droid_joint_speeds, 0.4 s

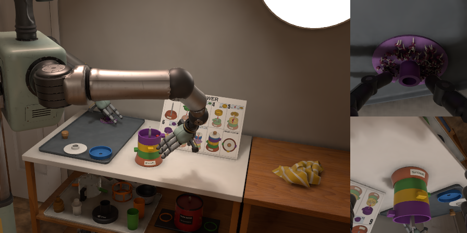R joints 96 30 -125 80 -30 30 -32, 605 -84 167, -4 54 -84, -100 -7 0, 126, tips 0 -75 145, 23 74 147, 0 74 147, -23 74 147. L joints 74 60 -120 56 -24 7 23, 601 630 33, 41 10 -91, -24 97 0, 39, tips 0 29 145, 23 -103 129, 0 -27 147, -23 -103 129. Torso joints 845. Base. Camera -217 -1292 937, 51 76 -39, 84 -53 6

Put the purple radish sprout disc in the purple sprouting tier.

[0.00, 0.00, 0.00, -0.01, 0.00, 0.00, 0.00, 0.00, 0.000, 0.000, 0.000, 0.000, 0.000, 0.000, 0.000, 0.000, 0.000, 0.000, 0.000, 0.000, -0.01, -0.01, 0.00, -0.01, 0.01, 0.00, 0.00, 0.69, 0.000, 0.000, 0.000, 0.000, 0.000, 0.000, 0.000, 0.000, 0.000, 0.000, 0.000, 0.000, 0.000, 0.000, 0.000, 0.000]
